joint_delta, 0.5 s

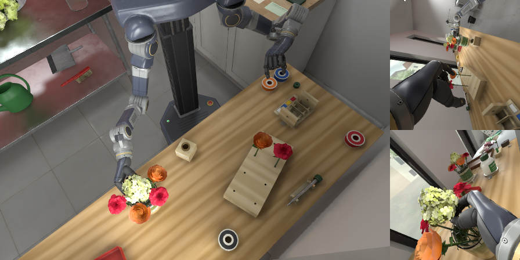R joints 53 33 -23 90 33 -43 64, 625 -456 1031, 88 41 -25, 42 -91 0, 1, tips 15 37 124, 24 53 126, 6 54 125, -10 42 57, -22 41 53. L joints 72 61 -43 114 101 -84 -63, 438 232 1109, 63 -16 -76, -6 97 -25, 48, tips 15 -4 125, 15 -90 126, 6 -44 74, -10 -41 66, -21 -39 60. Torso joints 547. Base. Camera 954 -324 1938, -45 15 -88, 42 90 -6

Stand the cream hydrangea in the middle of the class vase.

R500500500500500500500511t500493500i500509500m500507500r500499500l501500501 Lt500500500i500500500m500500500l500500500 B500500500
